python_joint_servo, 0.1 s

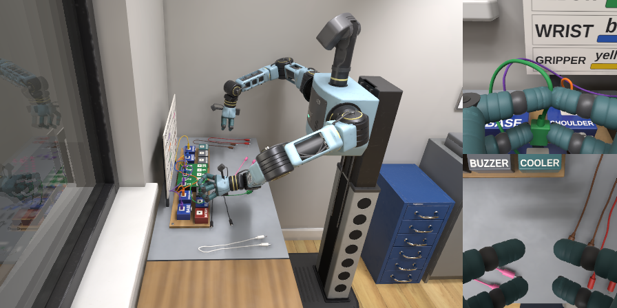R joints 97 81 -110 112 -98 71 -59, 436 -378 135, 12 0 -99, 0 -100 0, 20, tips 19 -18 109, 19 18 109, -19 18 109, -19 -18 109. L joints 76 21 -130 96 -17 -83 -140, 573 90 103, 99 0 -16, 0 -100 0, 0, tips 19 13 106, 19 3 106, -19 -12 109, -19 13 109. Torso joints 739. Base. Camera 524 1173 854, -7 -87 -48, -100 6 4
right.servo_j([1.689, 1.422, -1.923, 1.948, -1.703, 1.241, -1.028])
right.gripper.move(0.020)
right.move_thumb(0.019, -0.018, 0.109)
right.move_index(0.019, 0.018, 0.109)
right.move_middle(-0.019, 0.018, 0.109)
right.move_ring(-0.019, -0.018, 0.109)
left.servo_j([1.333, 0.363, -2.262, 1.681, -0.291, -1.448, -2.435])
left.gripper.move(0.000)
left.move_thumb(0.019, 0.013, 0.106)
left.move_index(0.019, 0.003, 0.106)
left.move_middle(-0.019, -0.012, 0.109)
left.move_ring(-0.019, 0.013, 0.109)
torso.move(0.739)
base.move(0.000, 0.000, 0.000)

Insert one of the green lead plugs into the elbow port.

right.servo_j([1.687, 1.421, -1.924, 1.946, -1.703, 1.239, -1.028])
right.move_thumb(0.019, -0.019, 0.109)
right.move_index(0.019, 0.018, 0.108)
left.servo_j([1.298, 0.353, -2.261, 1.636, -0.310, -1.435, -2.420])
left.move_thumb(0.019, 0.005, 0.099)
left.move_index(0.019, 0.016, 0.092)
left.move_middle(-0.019, 0.008, 0.091)
left.move_ring(-0.019, -0.007, 0.091)
